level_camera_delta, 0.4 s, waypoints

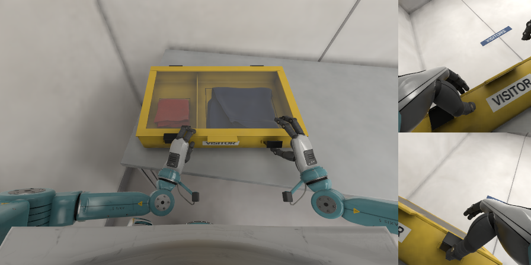R 248 488 295, -33 53 78, 0 -83 56, 89, tips 15 -5 124, 21 99 125, 4 98 125. L -25 520 303, 34 51 79, 0 84 -54, 32, tips 15 -24 124, 21 -70 126, 4 -72 126. Base. Head 0 58. Camera 603, 0 85 53, 100 0 0

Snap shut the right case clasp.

R500492506500500500499t499502500i500500500m500500500 L500505500496500500486t500500500i500499500m500514496
